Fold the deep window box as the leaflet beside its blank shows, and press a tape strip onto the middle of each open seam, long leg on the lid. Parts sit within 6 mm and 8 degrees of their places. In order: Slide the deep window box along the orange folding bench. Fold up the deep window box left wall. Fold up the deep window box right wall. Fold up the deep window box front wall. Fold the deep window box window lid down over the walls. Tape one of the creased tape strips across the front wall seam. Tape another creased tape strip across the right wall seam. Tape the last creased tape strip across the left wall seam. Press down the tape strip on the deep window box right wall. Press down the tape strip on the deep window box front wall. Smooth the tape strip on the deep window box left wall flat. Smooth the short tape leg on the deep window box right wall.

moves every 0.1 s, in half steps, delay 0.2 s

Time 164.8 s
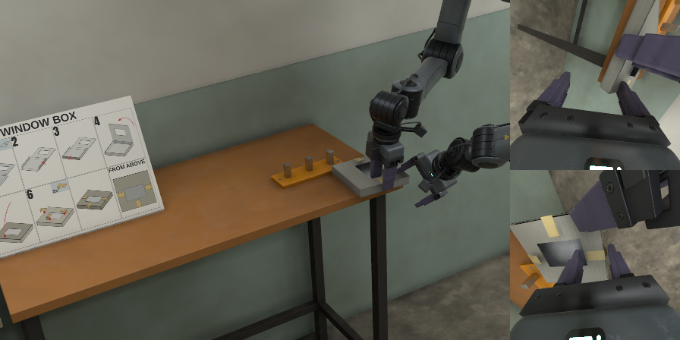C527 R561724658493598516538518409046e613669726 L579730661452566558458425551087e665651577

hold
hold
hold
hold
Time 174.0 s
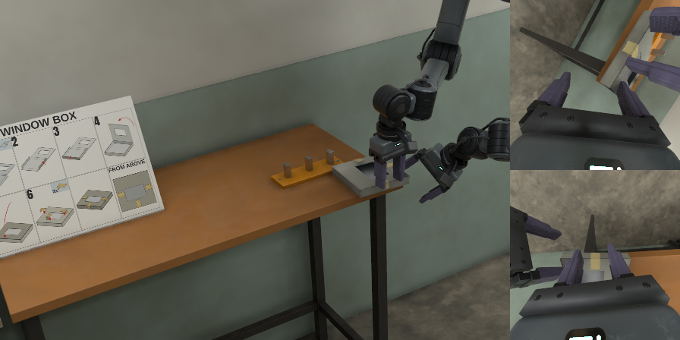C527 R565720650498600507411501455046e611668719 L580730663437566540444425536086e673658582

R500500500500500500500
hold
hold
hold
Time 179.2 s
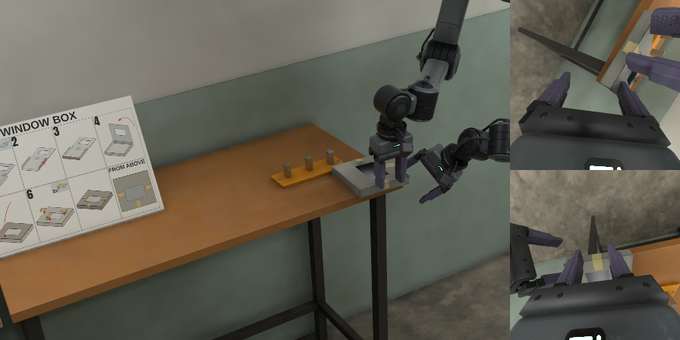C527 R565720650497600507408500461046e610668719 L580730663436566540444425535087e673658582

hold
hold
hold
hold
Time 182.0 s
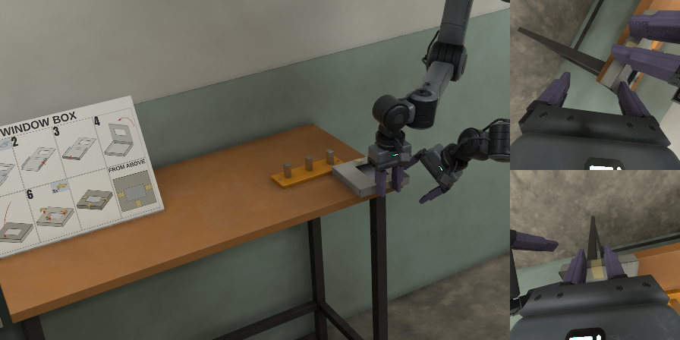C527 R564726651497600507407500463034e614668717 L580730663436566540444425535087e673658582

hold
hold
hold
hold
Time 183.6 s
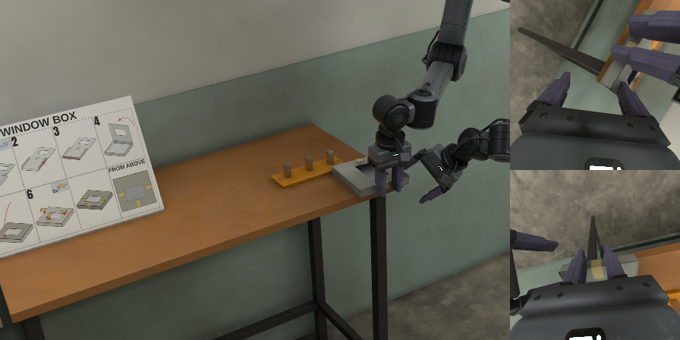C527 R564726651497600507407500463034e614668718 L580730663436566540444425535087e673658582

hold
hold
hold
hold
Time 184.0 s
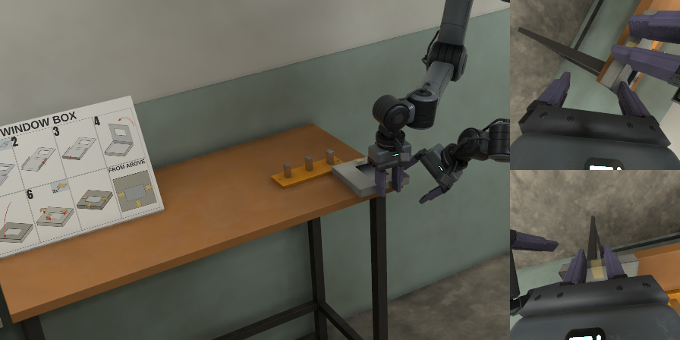C527 R564726651497600507407500463034e614668718 L580730663436566540444425535087e673658582

hold
hold
hold
hold
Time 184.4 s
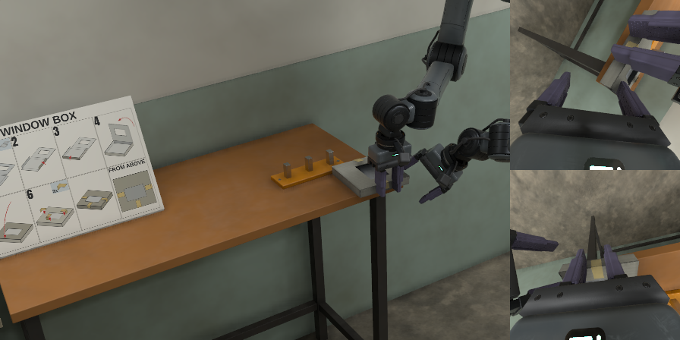C527 R564726651497600507407500463034e614668718 L580730663436566540444425535087e673658582

hold
hold
hold
hold
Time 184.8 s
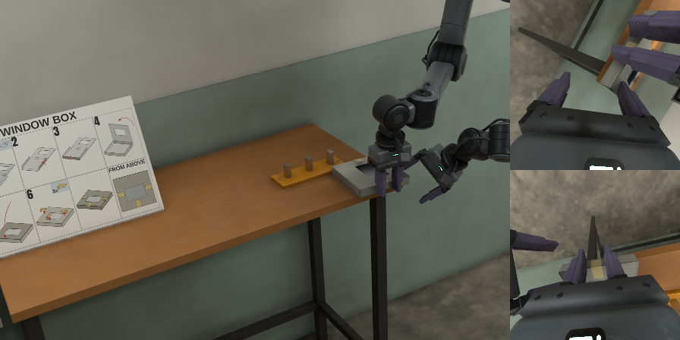C527 R564726651497600507407500463034e614668718 L580730663436566540444425535087e673658582

hold
hold
hold
hold
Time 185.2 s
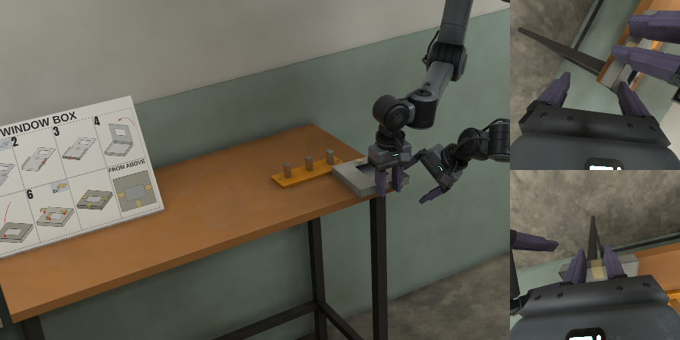C527 R564726651497600507407500463034e614668718 L580730663436566540444425535087e673658582

hold
hold
hold
hold
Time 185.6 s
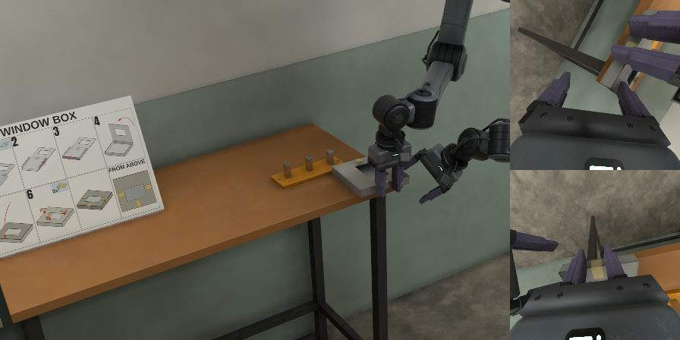C527 R564726651497600507407500463034e614668718 L580730663436566540444425535087e673658582

hold
hold
hold
hold
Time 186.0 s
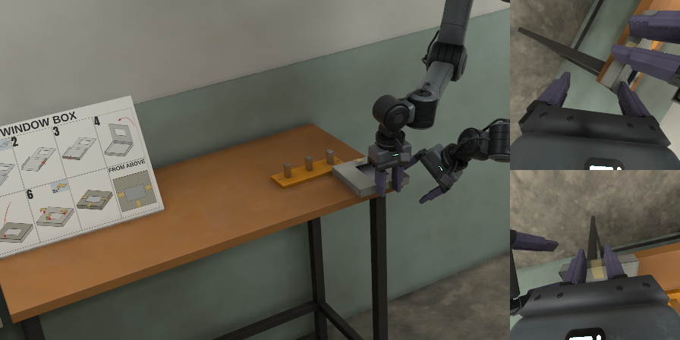C527 R564726651497600507407500463034e614668718 L580730663436566540444425535087e673658582

hold
R501500502
hold
R499502503
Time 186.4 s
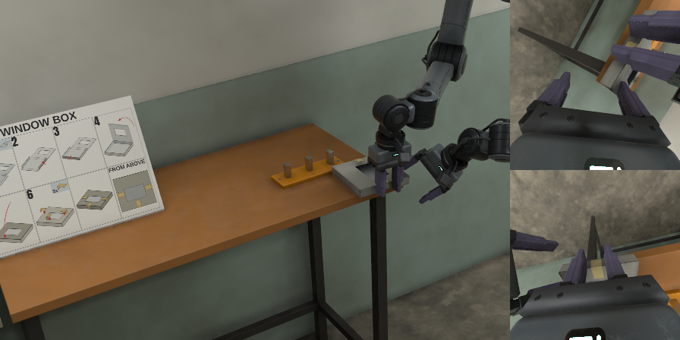C527 R564726651497600507407500463034e614668718 L580730663436566540444425535087e673658582

hold
hold
hold
hold
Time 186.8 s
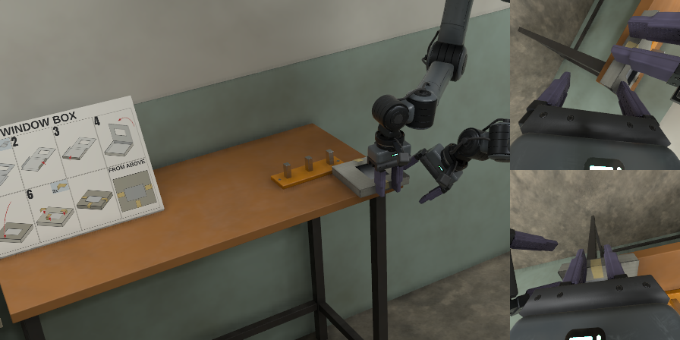C527 R564727651497600507407500463034e614668718 L580730663436566540444425535087e673658582

hold
hold
hold
hold
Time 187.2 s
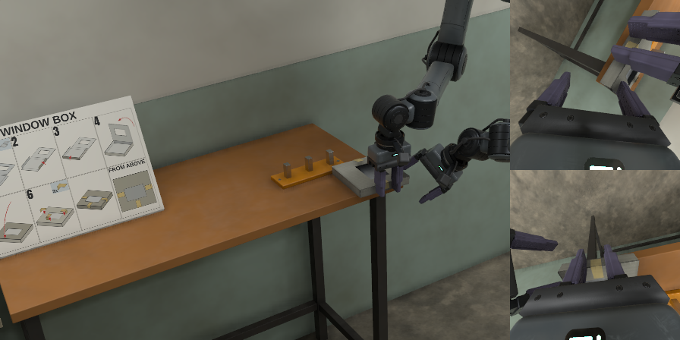C527 R564727651497600507407500463034e614668718 L580730663436566540444425535087e673658582

hold
hold
hold
hold
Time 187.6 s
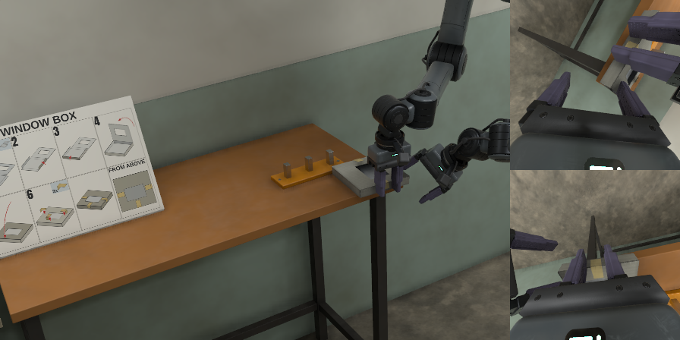C527 R564727651497600507407500463034e614668718 L580730663436566540444425535087e673658582

hold
hold
hold
hold
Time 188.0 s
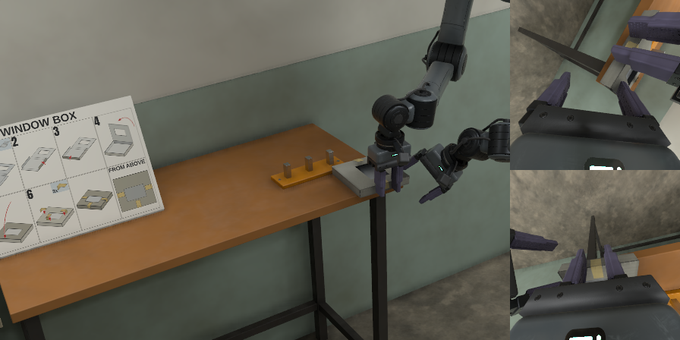C527 R564727651497600507407500463034e614668718 L580730663436566540444425535087e673658582

hold
hold
hold
hold
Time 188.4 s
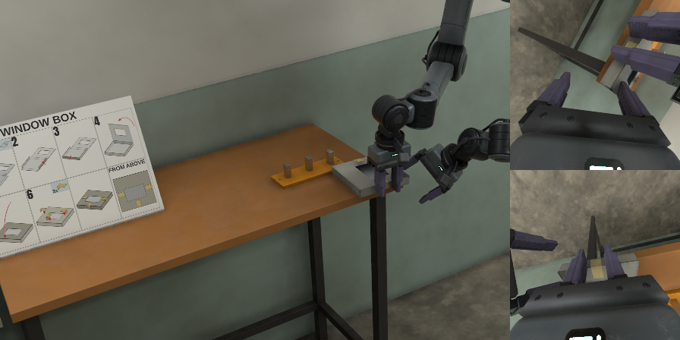C527 R564727651497600507407500463034e614668718 L580730663436566540444425535087e673658582

hold
hold
hold
hold
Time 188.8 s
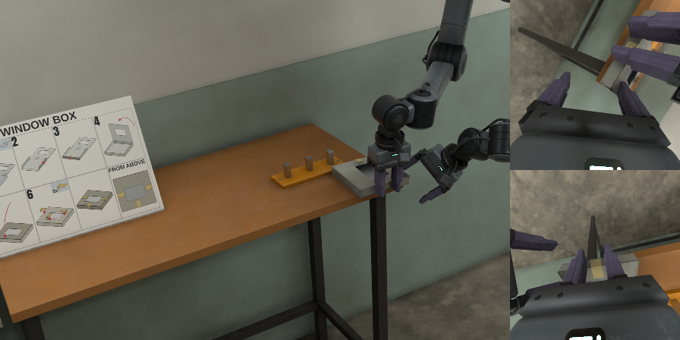C527 R564727651497600507407500463034e614668718 L580730663436566540444425535087e673658582

hold
hold
hold
hold
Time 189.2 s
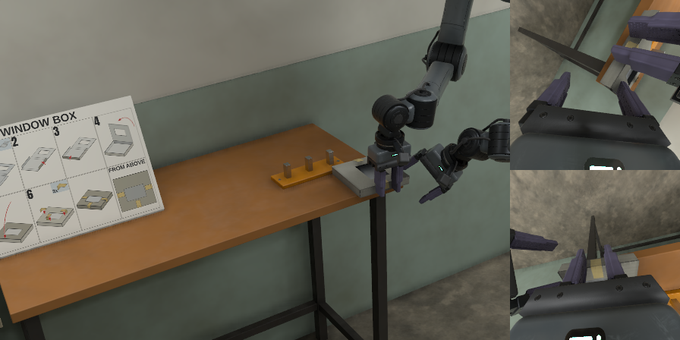C527 R564727651497600507407500463034e614668718 L580730663436566540444425535087e673658582

hold
hold
hold
hold
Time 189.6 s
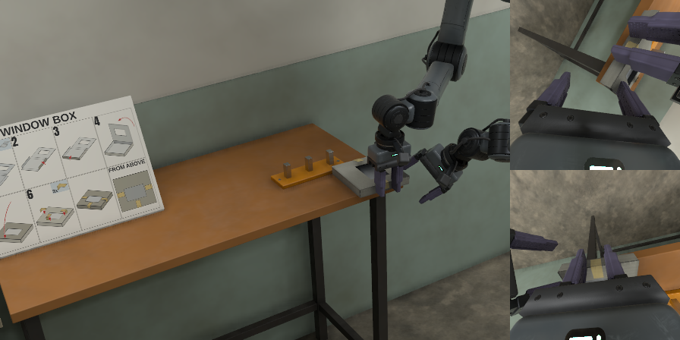C527 R564727651497600507407500463034e614668718 L580730663436566540444425535087e673658582

hold
hold
hold
hold
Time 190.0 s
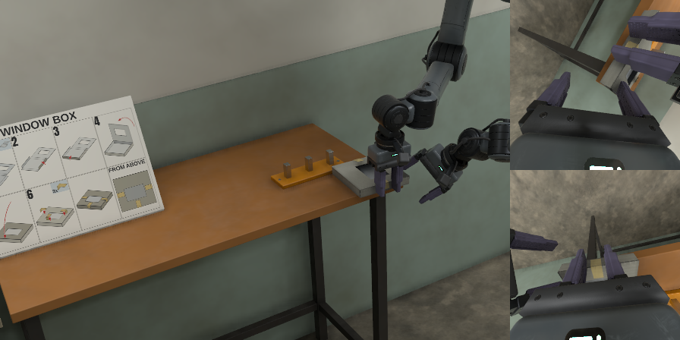C527 R564727651497600507407500463034e614668718 L580730663436566540444425535087e673658582

hold
hold
hold
hold
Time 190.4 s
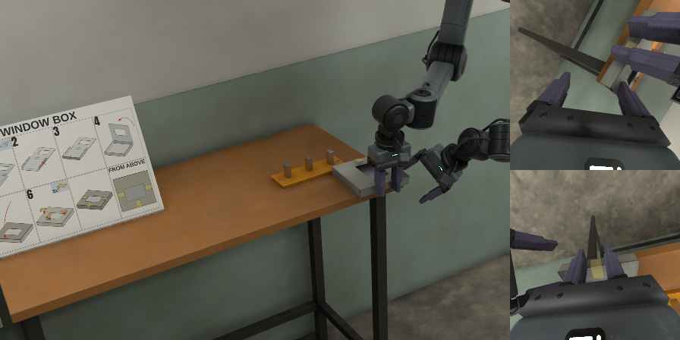C527 R564727651497600507407500463034e614668718 L580730663436566540444425535087e673658582

hold
hold
L504510498498500496500
hold
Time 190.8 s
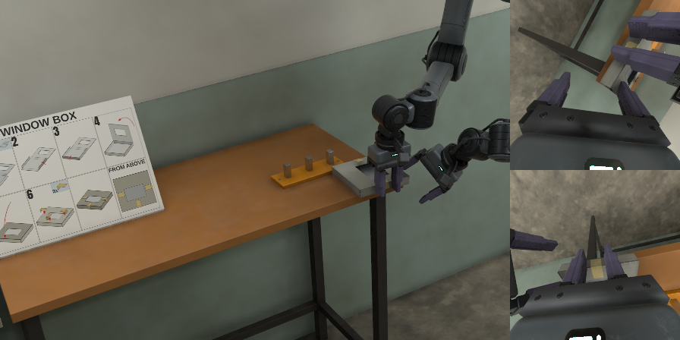C527 R564727651497600507407500463034e614668718 L580730663436566540444425535087e673658582

hold
hold
hold
hold
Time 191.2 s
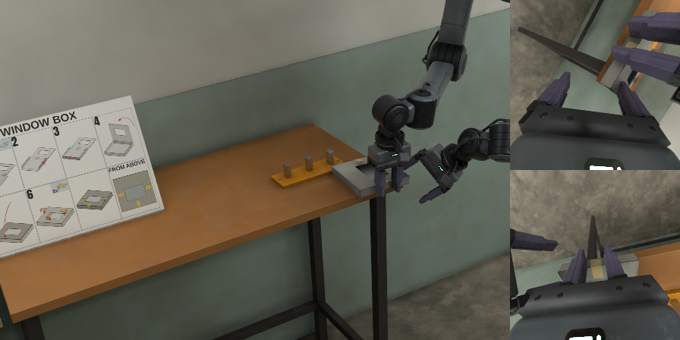C527 R564727651497600507407500463034e614668718 L580730663436566541444425535087e673658582

hold
hold
hold
hold
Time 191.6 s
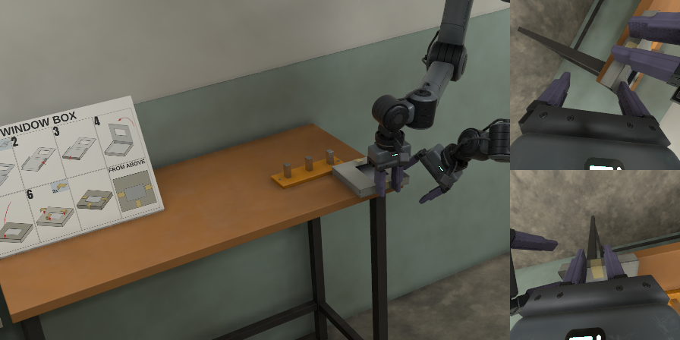C527 R564727651497600507407500463034e614668718 L580730663436566541444425535087e673658582

R502500499500500500482
R503498501
hold
hold
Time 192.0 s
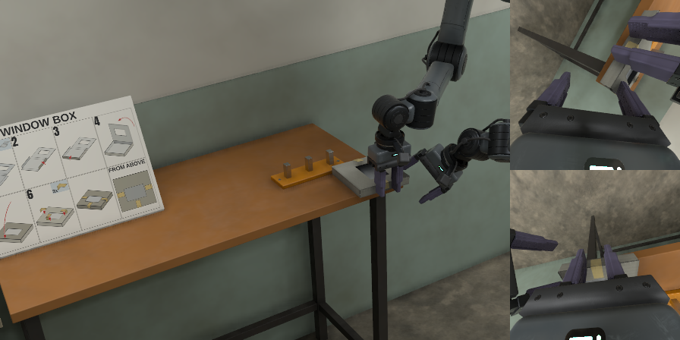C527 R564727651497600507407500463034e614668718 L580730663436566541444425535087e673658582

hold
hold
hold
R500502500500500500497
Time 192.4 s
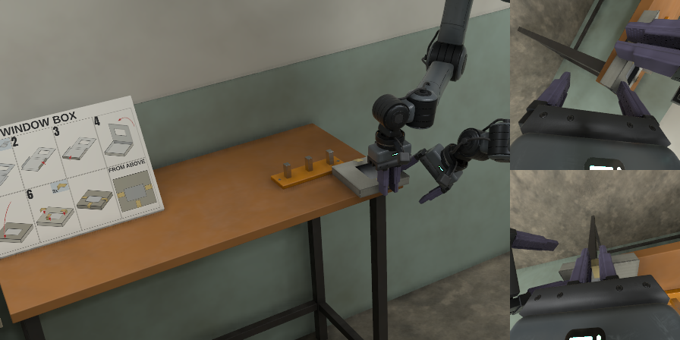C527 R564726651497600507407500463018e614668718 L580730663436566541444425535087e673658582

hold
hold
hold
R502500499
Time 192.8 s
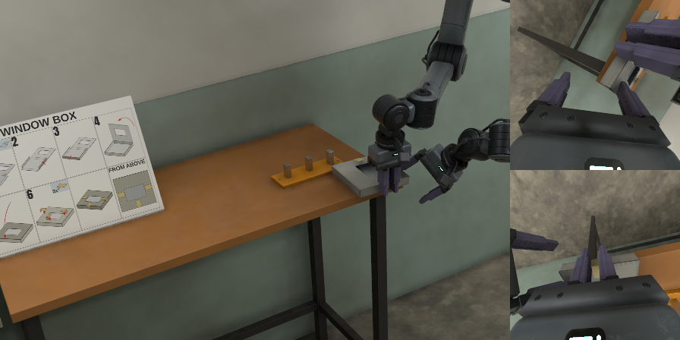C527 R564726651497600507407500463018e614668718 L580730663436566541444425535087e673658582

hold
R502498499
hold
R500498500
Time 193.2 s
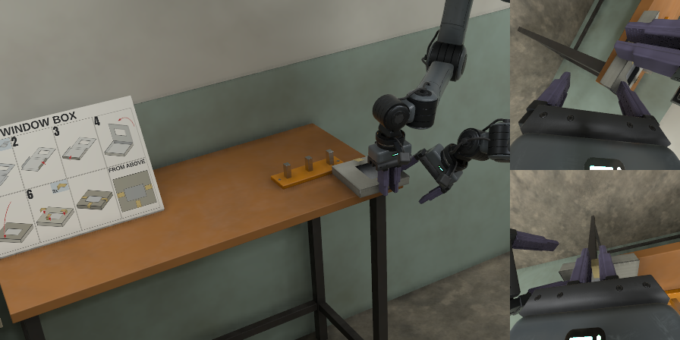C527 R564726651497600507407500463018e614668718 L580730663436566540444425535087e673658582

R500498500
hold
R503498501
hold
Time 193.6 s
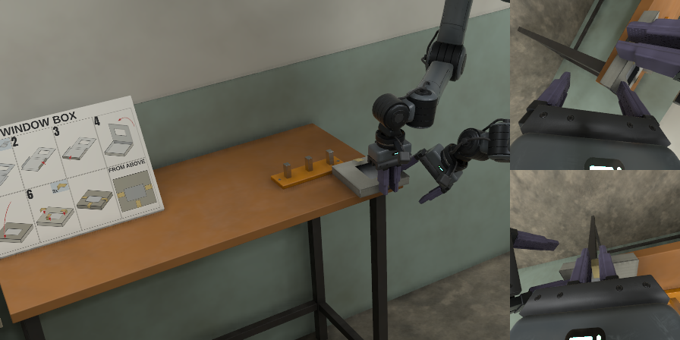C527 R564726651497600507407500463018e614668718 L580730663436566540444425535087e673658582

hold
R500500500
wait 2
R501496497
R503490497
R506484493
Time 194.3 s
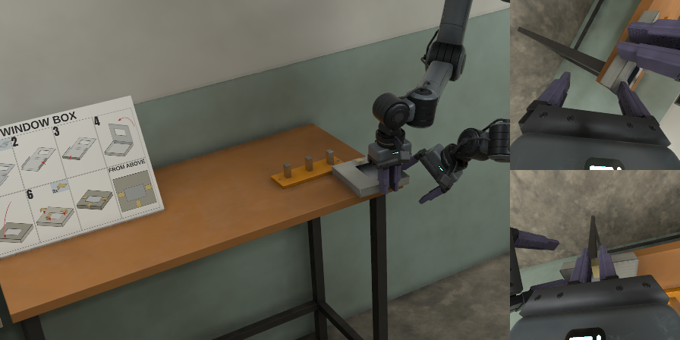C527 R564725651497600507407500463018e614668718 L580730663436566540444425535087e673658582

R507480490
R505480487
R504484489
R503494497
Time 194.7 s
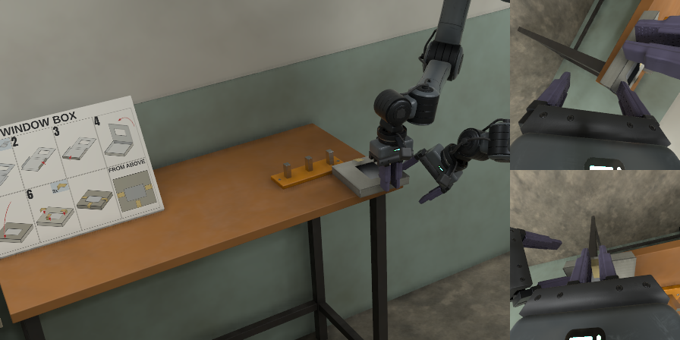C527 R565722649497600507407500463018e612668718 L580730663436566540444425535087e673658582

R500506504499500498500
R497516508497500497500
R496522511495500498500
R496520511495500498500
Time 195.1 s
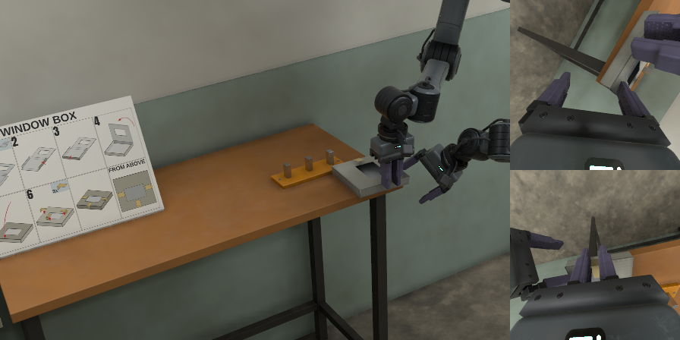C527 R565721648498600507407500463018e611668718 L580730663436566540444425535087e673658582

R497516508
R499510503497500499500
R501508502
R502506504498500501500
